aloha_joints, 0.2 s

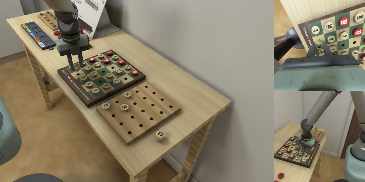R joints -1 24 18 125 -14 33 -50, 429 120 65, 0 0 -100, 98 -18 0, 27. Torso joints 491. Camera 159 -577 588, 48 56 -68, 78 -63 4
[-0.023, 0.427, 0.318, 2.178, -0.239, 0.568, -0.871, 0.25, 0.491]

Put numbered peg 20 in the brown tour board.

[-0.031, 0.444, 0.309, 2.179, -0.249, 0.552, -0.861, 0.00, 0.491]
